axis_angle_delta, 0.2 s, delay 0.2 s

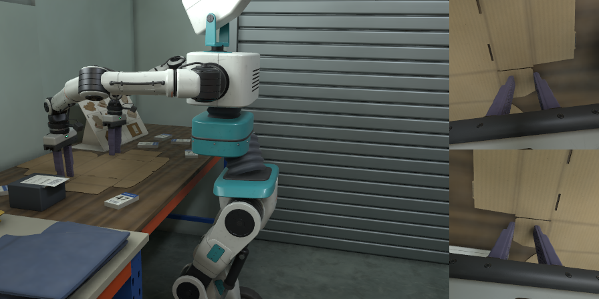R 577 -207 15, 0 9 -100, 2 100 9, 41. L 583 153 15, 0 -9 -100, 1 100 -9, 41. Base. Camera -255 1376 483, 20 -95 -25, -98 -21 3

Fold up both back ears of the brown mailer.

right position: 0.1 0.7 1.9; rotation: 0.97 -0.09 0.24 0.8; gripper: 4.0
left position: 0.0 -0.9 1.9; rotation: -0.99 0.03 -0.15 1.1; gripper: 4.0
base: 0.0 0.0 0.0
